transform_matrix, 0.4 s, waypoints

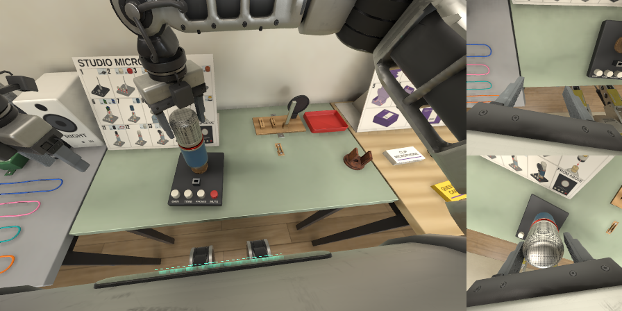R 392 75 218, 0 0 -100, 55 -84 0, 73. L 330 340 191, 0 0 -100, -26 -97 0, 76. Base. Head -6 55. Camera 112 -8 477, 57 -6 -82, -10 -99 0
right matrix: 0.838 0.546 -0.001 0.392 0.546 -0.838 0.004 0.075 0.001 -0.004 -1.000 0.218; gripper: 0.073
left matrix: 0.965 -0.261 0.004 0.330 -0.261 -0.965 0.002 0.340 0.003 -0.003 -1.000 0.191; gripper: 0.076
base: 0.000 0.000 0.000
head: -0.105 0.960

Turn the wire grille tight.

right matrix: 0.355 0.935 0.001 0.392 0.935 -0.355 0.006 0.076 0.006 -0.001 -1.000 0.218; gripper: 0.060
